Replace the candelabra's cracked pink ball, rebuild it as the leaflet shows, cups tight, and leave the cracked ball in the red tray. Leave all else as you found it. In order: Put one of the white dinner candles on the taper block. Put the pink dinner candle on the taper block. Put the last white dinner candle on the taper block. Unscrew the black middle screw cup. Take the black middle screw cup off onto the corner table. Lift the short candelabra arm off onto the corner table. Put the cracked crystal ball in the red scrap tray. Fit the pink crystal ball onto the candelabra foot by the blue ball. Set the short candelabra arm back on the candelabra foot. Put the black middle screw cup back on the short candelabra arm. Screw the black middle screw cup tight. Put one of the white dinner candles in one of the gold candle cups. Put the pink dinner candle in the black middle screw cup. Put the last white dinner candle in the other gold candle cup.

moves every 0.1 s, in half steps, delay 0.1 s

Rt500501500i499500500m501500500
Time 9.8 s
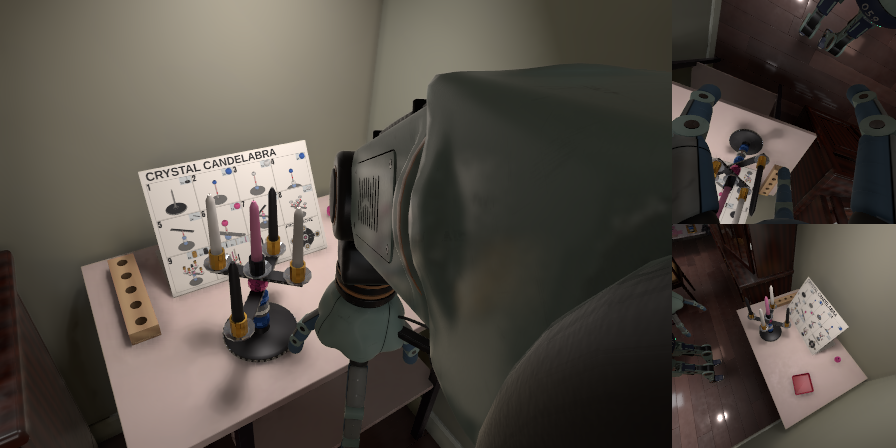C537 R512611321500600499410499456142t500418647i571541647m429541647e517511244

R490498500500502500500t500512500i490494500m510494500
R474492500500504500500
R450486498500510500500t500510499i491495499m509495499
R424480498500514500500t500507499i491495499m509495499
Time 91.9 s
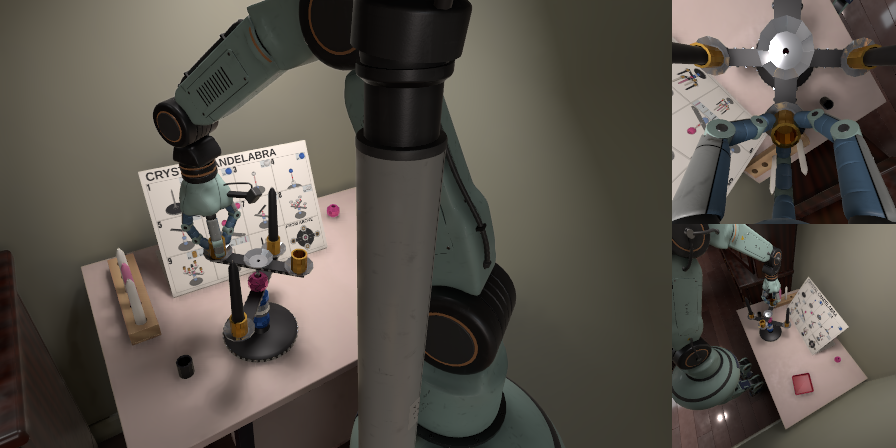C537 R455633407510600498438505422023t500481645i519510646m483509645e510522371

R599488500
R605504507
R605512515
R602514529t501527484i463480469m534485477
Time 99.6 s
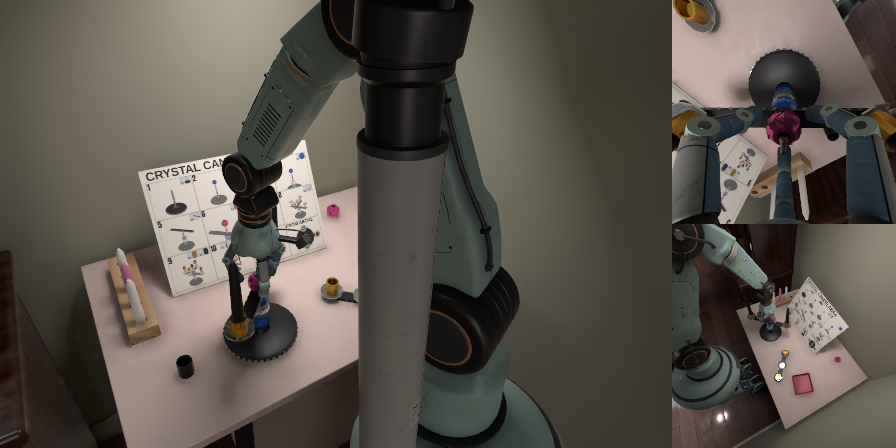C537 R473653403500600500437500422055t500465646i531518646m469519647e515520372

Rt500501500i498499500m503498499
Rt500504499i494496498m506496498
Rt500508497i489494496m511493496
Rt500511496i486492495m514492495
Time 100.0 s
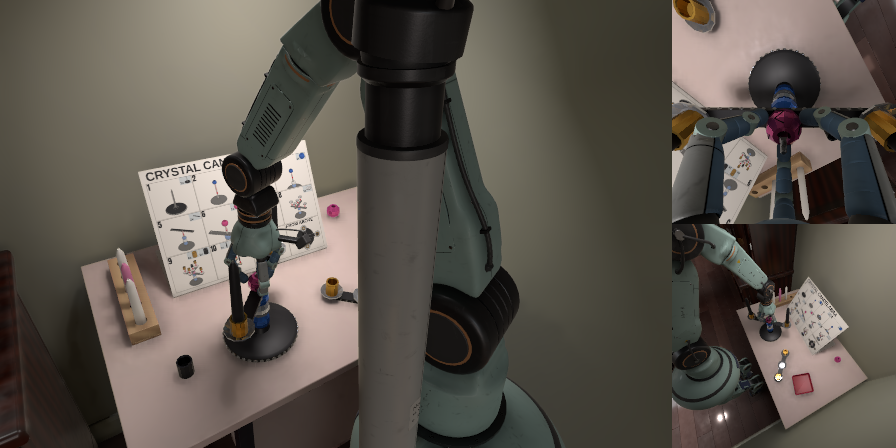C537 R473653403500600500437500422038t500472646i524514646m477513646e515520372

Ri488493495
hold
hold
hold
R500484500
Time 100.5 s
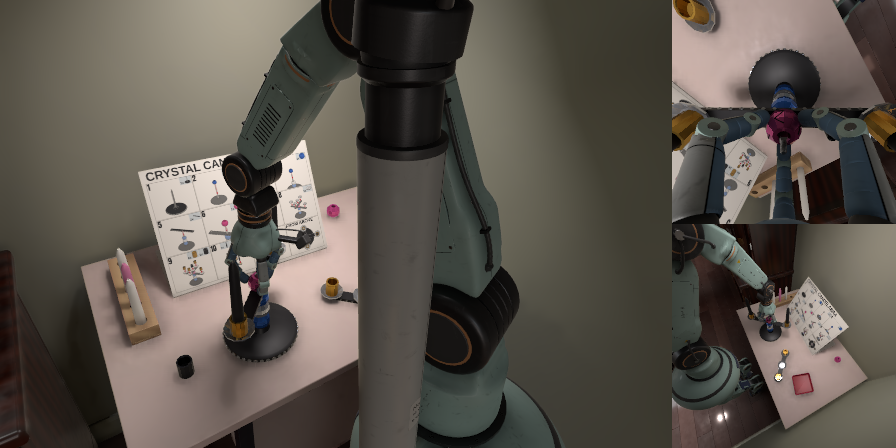C537 R473653403500600500437500422036t500473646i523513646m478513646e515520372

R500466500
R500454500
R501448498
R501448498
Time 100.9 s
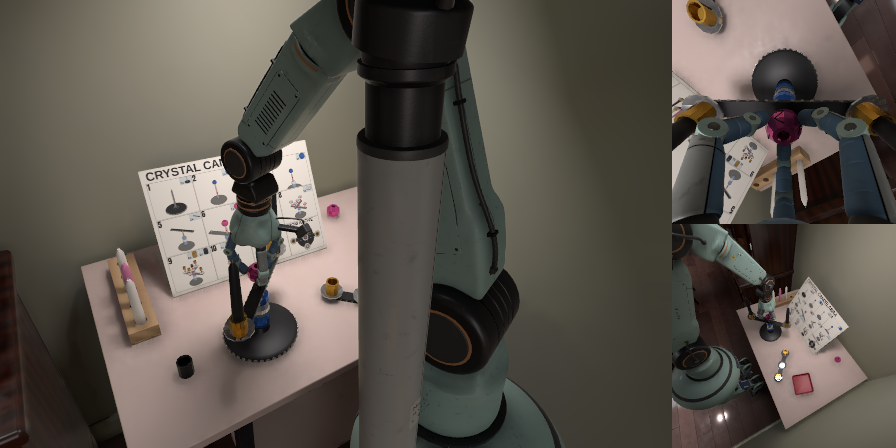C537 R473645403500600500437500422036t500473646i523513646m478513646e518518369

R506450502498502499500
R530460512498510499500
R556476522500516500500
R579502530500520500500
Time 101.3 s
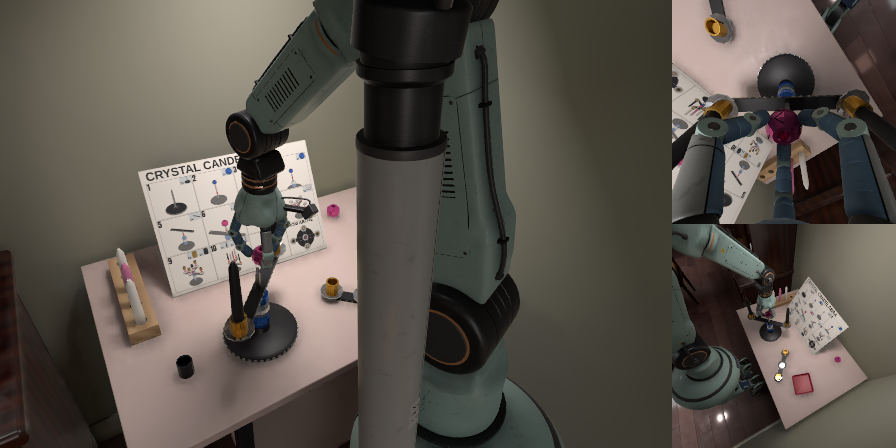C537 R477635405500600500433500426036t500473646i523513646m478513646e525515364

R590526533500520500500
R594540534501518498500
R594546534501518498500
R591546536501516498500
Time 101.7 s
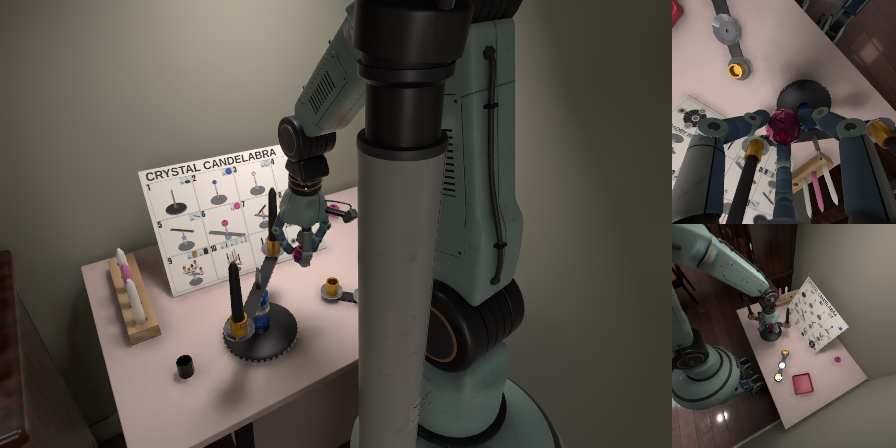C537 R496641412499600500423499436036t500473646i523513646m478513646e530514364

R591546538501516498500
R589546543501518498500
R587546549503518499500
R582546554503516499500
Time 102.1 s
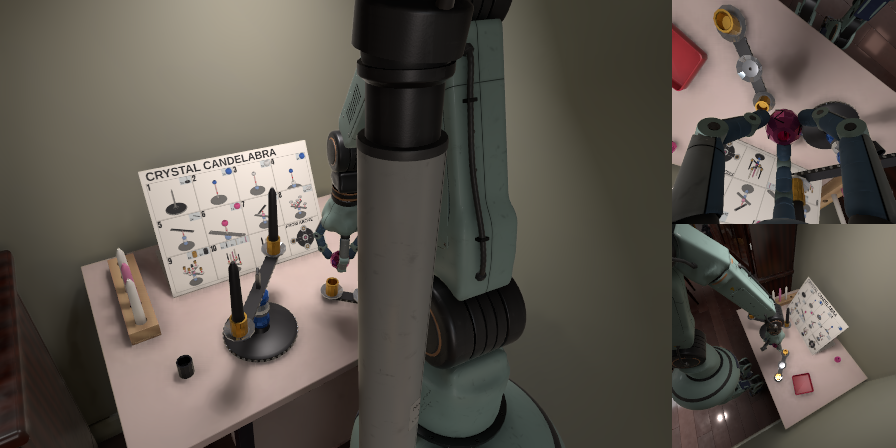C537 R516651421499600499416499446036t500473646i523513646m478513646e531516373

R578548559501518498500
R572548565501518498500
R568548570501516498500
R564546575501516498500
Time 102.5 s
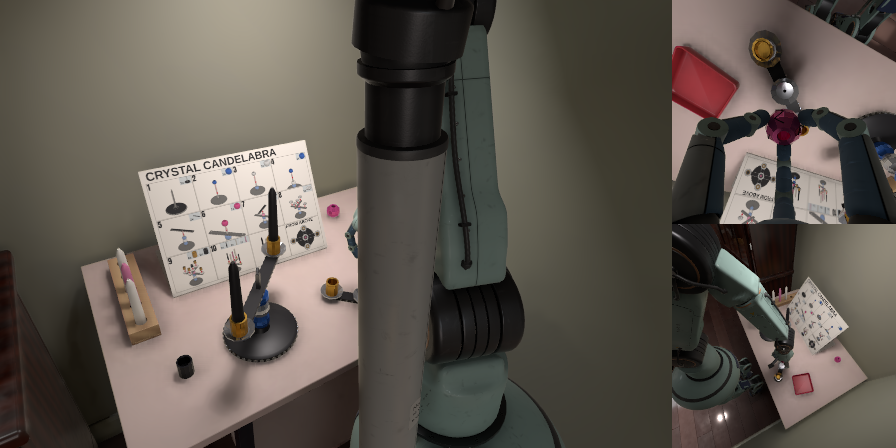C537 R532661434499600499409499458036t500473646i523513646m478513646e533522388

R562546577503518499500
R561546578503518499500
R559546578503516499500
R556544575501516498500
